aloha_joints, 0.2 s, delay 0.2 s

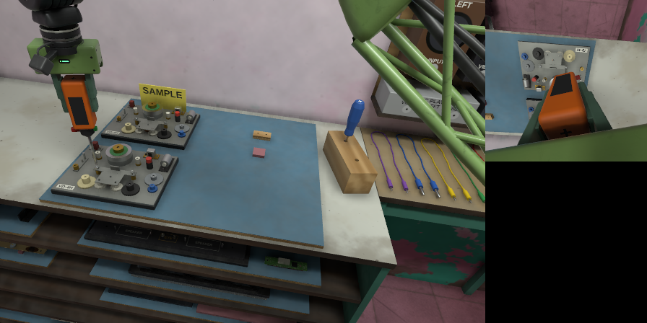R joints -18 54 58 0 69 46, 1039 321 202, 0 0 -100, 47 88 0, 41. Torso joints 619. Base. Camera 386 444 556, 58 -52 -62, -62 -78 8
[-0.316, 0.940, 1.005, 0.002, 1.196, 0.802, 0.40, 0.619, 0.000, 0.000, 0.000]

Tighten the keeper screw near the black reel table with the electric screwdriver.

[-0.305, 0.887, 1.073, 0.003, 1.181, 0.791, 0.31, 0.620, 0.000, 0.000, 0.000]
